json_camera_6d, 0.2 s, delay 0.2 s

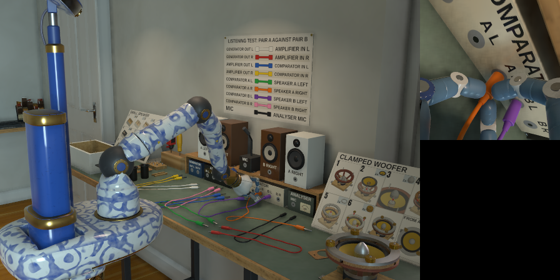R 205 236 1903, 64 43 63, 77 -30 -57, 10, tips 0 -14 133, 9 5 132, -14 5 133. Base. Camera 642, 0 -98 -20
{"arm": {"position": [0.205, 0.236, 1.903], "rotation": [0.053, -0.848, 0.528, 0.766, -0.304, -0.566], "gripper": 0.010, "thumb": [0.000, -0.014, 0.133], "index": [0.009, 0.005, 0.132], "middle": [-0.014, 0.005, 0.133]}, "base": [0.000, 0.000, 0.000]}

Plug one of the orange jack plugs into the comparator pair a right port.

{"arm": {"position": [0.210, 0.235, 1.908], "rotation": [0.050, -0.849, 0.525, 0.765, -0.306, -0.567], "gripper": 0.000, "thumb": [0.000, -0.003, 0.127], "index": [-0.001, -0.001, 0.124], "middle": [0.001, -0.001, 0.123]}, "base": [0.000, 0.000, 0.000]}
